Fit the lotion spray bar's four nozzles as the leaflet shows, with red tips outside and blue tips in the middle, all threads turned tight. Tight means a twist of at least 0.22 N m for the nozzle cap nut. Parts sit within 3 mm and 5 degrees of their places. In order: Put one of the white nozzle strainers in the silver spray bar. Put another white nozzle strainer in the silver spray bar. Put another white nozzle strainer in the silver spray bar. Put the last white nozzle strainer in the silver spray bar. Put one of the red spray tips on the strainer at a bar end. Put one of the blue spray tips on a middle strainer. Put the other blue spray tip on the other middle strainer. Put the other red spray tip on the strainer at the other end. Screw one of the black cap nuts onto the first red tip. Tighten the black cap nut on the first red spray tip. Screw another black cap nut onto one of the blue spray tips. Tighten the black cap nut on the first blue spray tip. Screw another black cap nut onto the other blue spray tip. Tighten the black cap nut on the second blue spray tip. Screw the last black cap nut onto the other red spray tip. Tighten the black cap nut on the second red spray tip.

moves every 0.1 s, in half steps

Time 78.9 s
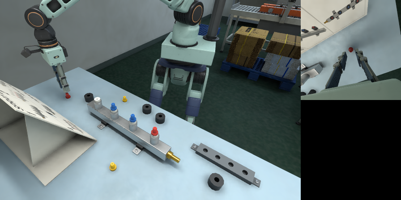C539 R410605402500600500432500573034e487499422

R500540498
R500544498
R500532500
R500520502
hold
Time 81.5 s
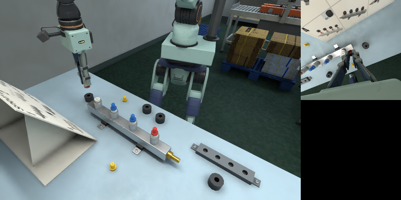C539 R449580376499600500432500573011e517477417

R558490460
R539508472
R518516488
R505514497
R500508500
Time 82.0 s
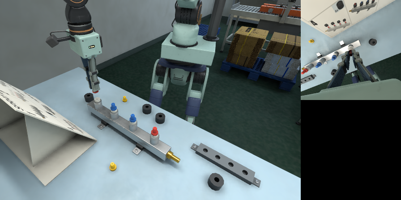C539 R456582371500600500432500573011e522476416

hold
R500500500
hold
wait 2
R500512500
R500524500
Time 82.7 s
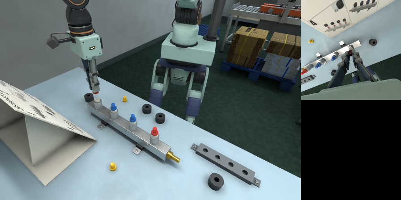C539 R456584371500600500432500573011e522476415

R500532500
R500532500
R500526502
R500518502
R500508500
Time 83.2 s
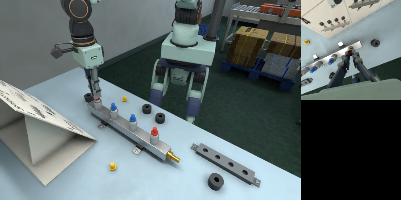C539 R456590371500600500432500573011e520479413

hold
hold
R500500500500500500514
hold
hold
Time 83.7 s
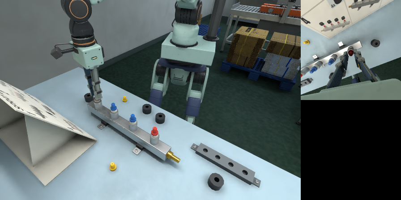C539 R456590371500600500432500573026e520479413

hold
R500498500
R500486500
R502474500
R508466498500498500500
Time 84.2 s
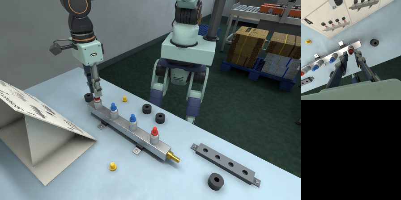C539 R456587371500600500432500573025e521478414

R520468497500494500532
R549484497500478500500
R577504494500456500500
R593520493502434500500
R597526494502416500500
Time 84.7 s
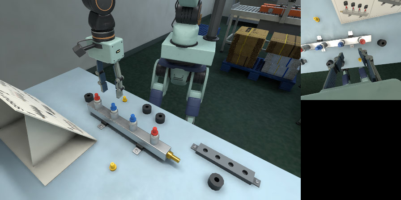C539 R474587370500600500409500541057e528471419

R601530493500406500500e528480516
R601532493500404500500e526484513
R599534493500406500500e519490510
R599534493501404498500
R597534492501406498500
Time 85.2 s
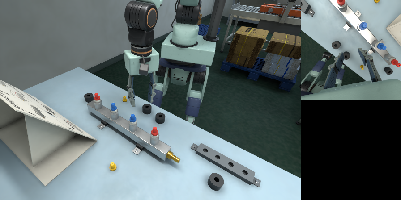C539 R501596368500600500412500452057e535467423

R593534493500406498500
R575532495500410498500
R555528497500416498500
R533524499500436498500
R516518498500458500500
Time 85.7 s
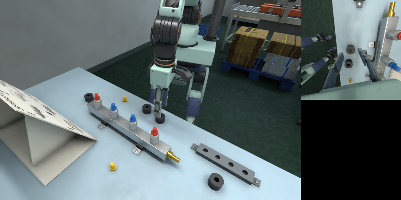C539 R517604367500600500467500406057e535468422

R506510501500480500500
hold
hold
hold
hold
R498510500
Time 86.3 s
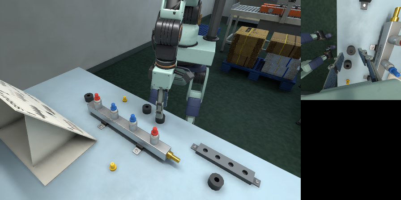C539 R517604367500600500472500404057e534468421

R498524500
R498540500
R498546500
R500538500
R500526500
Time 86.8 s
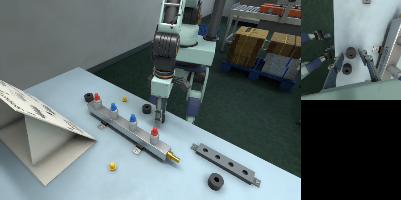C539 R517614367500600501472501404057e532473415

hold
hold
R500500500
hold
R500500500500500500460
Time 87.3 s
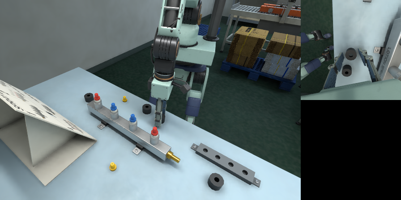C539 R517615367500600500472500404057e531474414

R500500500500500500460
R500500500500500500460
R500500500500500500460
R500500500500500500461
hold
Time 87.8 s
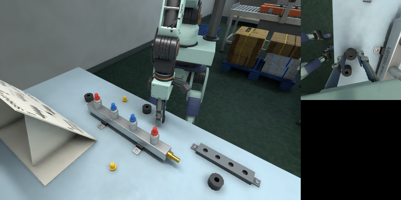C539 R517615367500600500472500404039e531474414

R500498500
R500486500
R499470496
R497446480500494500500e513480522
R495428462500484500500e511480522
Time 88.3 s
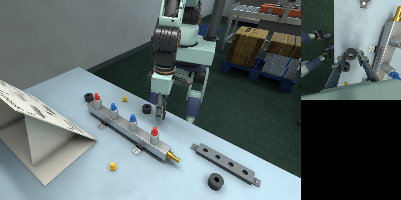C539 R516609365500600500473500404038e533471418

R495422444500462500500e500488516
R492420432500436500500e490496509
R492424430500420498500e484504502
R493422426500412498500
R492432430500412500500
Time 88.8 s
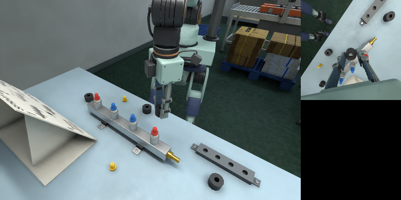C539 R514585346500600500540500408038e530470420

R494448438498414500500
R496474448498412499500
R495498462498414499500
R497514478498432500500
R500518492498454500500
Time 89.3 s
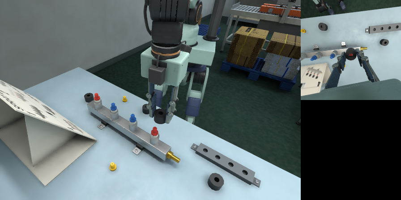C539 R513581335500600500591500458038e524476415

R502512500498476500500
R500504500500492500500
hold
hold
hold
R494500493
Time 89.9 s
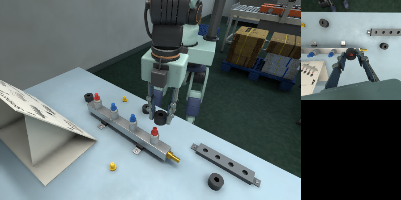C539 R513582335500600500593500464038e523477415

R487502487
R483508481
R483512481
R489516486
R494522493498500500500
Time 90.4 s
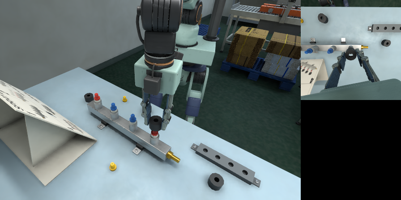C539 R510585331500600501593500464038e521481411

R498526499
R500526500
R500524498
R500520500
R500518500
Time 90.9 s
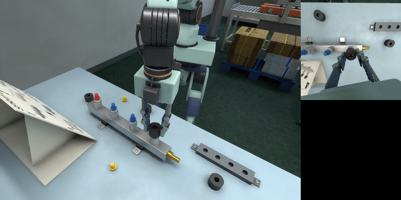C539 R509591331500600500593500464038e520483409

R500516500
R500514500
R500508500
hold
hold
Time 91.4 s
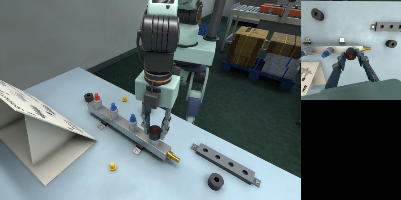C539 R509594331500600500593500464038e519484408

R498502500500548500500
R498502500500596500500
R498502500502616500500
R498502500502618500500
R498502500500616500500e537496489
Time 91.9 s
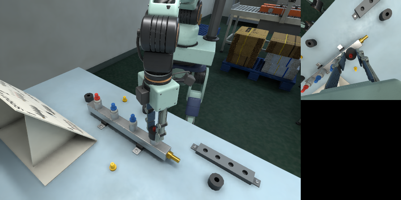C539 R510594331500600500540500408038e525483407

R496502501500616500500
R496502501502614500500
R496502501502616501500
R496502501502616501500
R496502501502616501500
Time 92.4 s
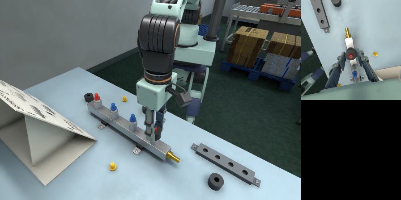C539 R510594331500600499447499415038e534483404

R494502501502618500500
R494502501502616500500
R494502501504614499500
R494502501504616499500e533514482
R492502502502616500500
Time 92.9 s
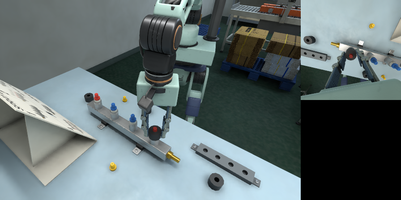C539 R510594331500600500402500519039e543484401

R492502502500616500500
R492502502500614500500
R492502502500616500500
R492502502500616500500
R492502502500616500500e532518486
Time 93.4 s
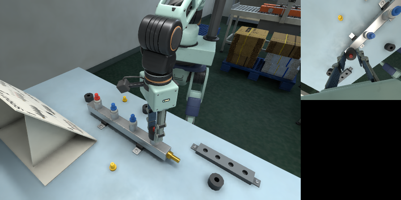C539 R510594331500600500471500596038e550487398

R490502502500618502500
R490502502500618502500
R490502502500614502500
R490502502500616502500
R490502502502618501500
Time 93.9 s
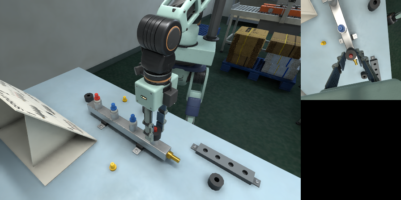C539 R511594331501600499572500569038e558492396

R490502502502616501500
R488502503502616501500e529530485
R488502503502616501500
R488500503502614501500
R488500503502608501500
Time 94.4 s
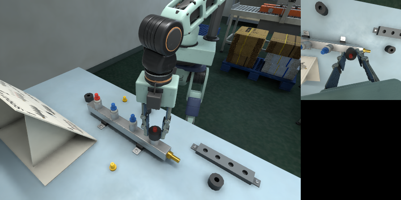C539 R511595331501600499598499479038e566498393

R488500503500568500500
R488500503500524502500
hold
hold
R488500503500500502513
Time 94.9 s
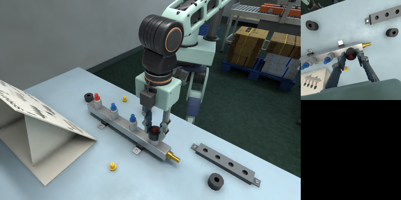C539 R511595331501600500581499441038e567500392

hold
hold
hold
R500502500500490500500
R500502500500450500500
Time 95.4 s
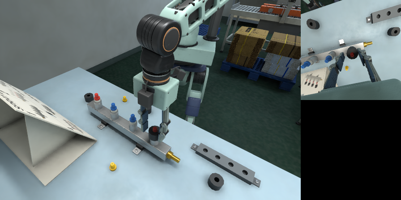C539 R509595331500600500582500443052e567500392

R500500500500408500500e485486506
R500500502502390500500
R500500502502386500500
R500500500500384500500
R502500500500386500500
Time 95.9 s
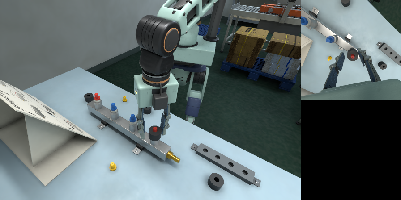C539 R509595331500600500596500527052e561495394

R502500500500386500500
R502500500500386498500e476480510
R500500500500386498500
R500500500500384500500
R500500500500386500500
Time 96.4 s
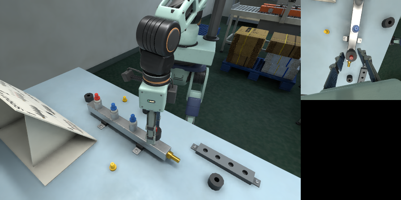C539 R509595331500600500522500598052e554489397

R502498500500386500500
R502500500500388500500
R500500500500384500500e474490510
R500500500500386498500
R502500500500386498500
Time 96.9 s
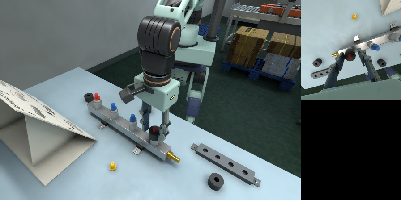C539 R509595331500600500424500565052e546486400

R500500500500386500500
R500500502500384500500
R502498500500386500500
R502500500500386500500e475494508
R502500500500388498500
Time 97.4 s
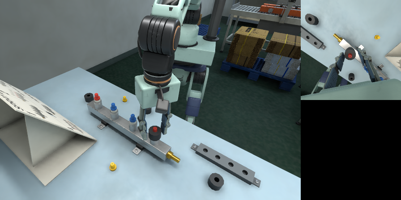C539 R509595331499600500407500464052e537484403

R502500500500384498500
R498500500498388500500
R500500500498388500500
R502500500500388500500e475502508
R502500500500384500500
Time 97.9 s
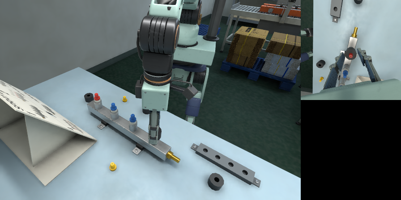C539 R509595331500600500499500400052e529483405

R502500500500384500500
R500500502500386498500
R500500500500388498500
R500500500498392500460
R500500500498434500460
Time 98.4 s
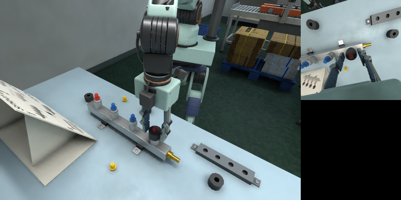C539 R509595331500600500587500451051e520484408

R502500500500478498460
R500500500500498498460
R498500500500502500490
R498500500500502500490
R498500500500508500490
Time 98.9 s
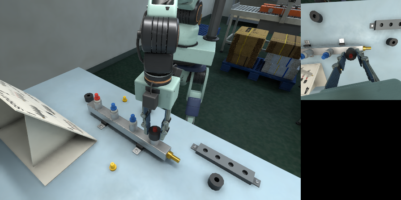C539 R509595331500600500591500459039e519485408

R498500500500548500500e519494495
R498500500500592500500
R498502500502610500500
R496502501502614500500
R496502501502616501500
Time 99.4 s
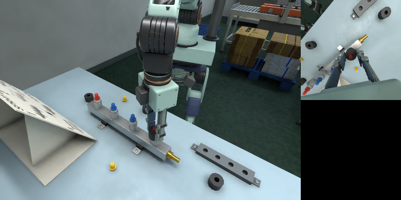C539 R510595331501600500536499407039e526483406

R496502501502614501500
R496502501502616501500
R494502501502616501500
R494502501504616501500
R494502501504616499500
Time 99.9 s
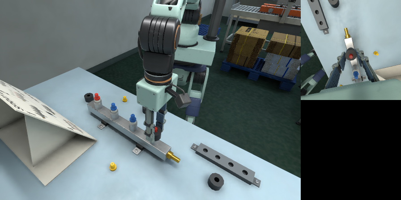C539 R510595331500600499434499425039e534483404

R495502503504614499500e536508486
R495502503504616499500
R495500503504614499500
R493500504502616500500
R493500504502618500500
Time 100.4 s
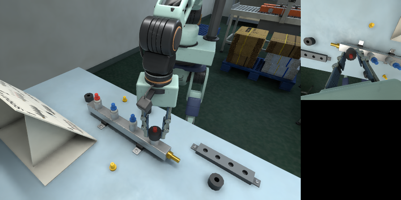C539 R510595331500600499402500522038e543484401

R493500504502614500500
R493500504502614500500
R493500504500618500500
R493500504500618500500
R493500504500614500500e534518486
